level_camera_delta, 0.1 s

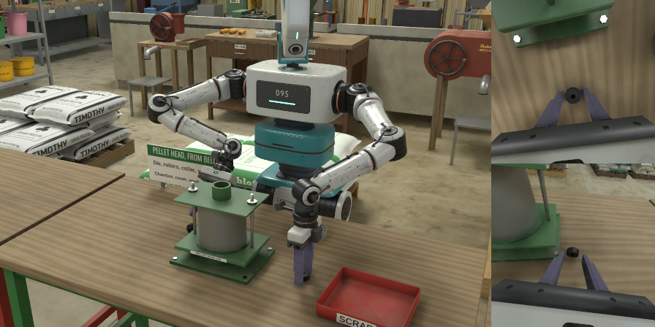R -162 825 1619, -44 71 -56, -79 0 61, 45. L 157 865 1320, 0 100 1, 49 -1 87, 52. Base. Camera 879, 0 37 93, 100 1 0

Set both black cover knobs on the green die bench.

R498504497 L500500500500500500500 B500500500
